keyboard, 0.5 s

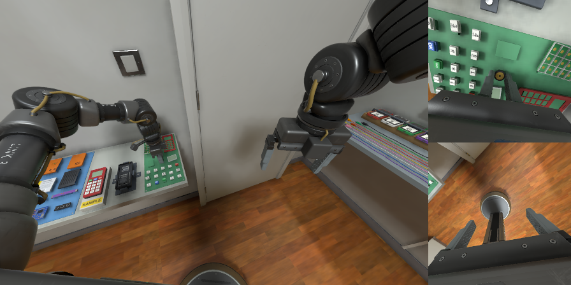R 180 274 208, 0 100 0, 100 0 -7, 110. L -276 572 478, 0 100 0, -34 0 94, 23. Camera 594, 0 69 72, 100 0 0

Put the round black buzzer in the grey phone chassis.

L> a13 r15 s5 x8
